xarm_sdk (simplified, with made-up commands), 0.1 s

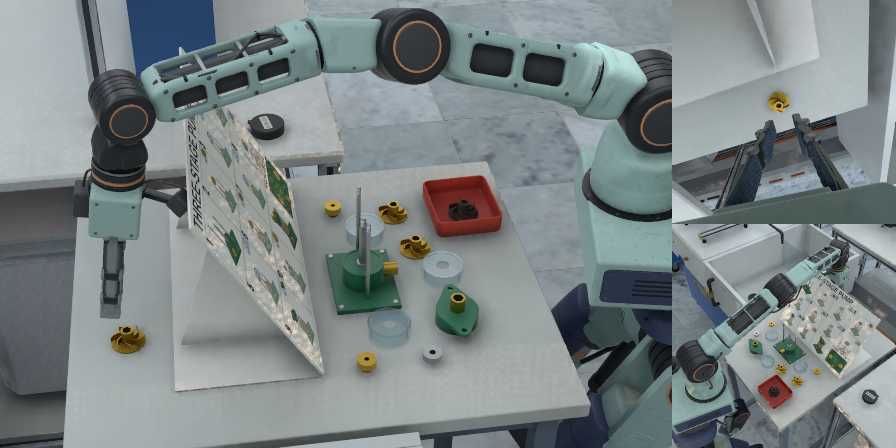R 724 248 92, 16 6 -99, -18 98 3, 32. Base. Camera 339 1299 1059, 7 -78 -62, -100 -9 0
arm.set_servo_cartesian([724.3, 247.8, 92.1, 178.4, 9.4, -170.1])
arm.set_gripper_position(198)
base.move(0.0, 0.0, 0.0)

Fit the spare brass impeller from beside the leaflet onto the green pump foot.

arm.set_servo_cartesian([719.4, 246.7, 70.1, 178.7, 8.0, -170.0])
base.move(-0.2, -0.2, 0.0)
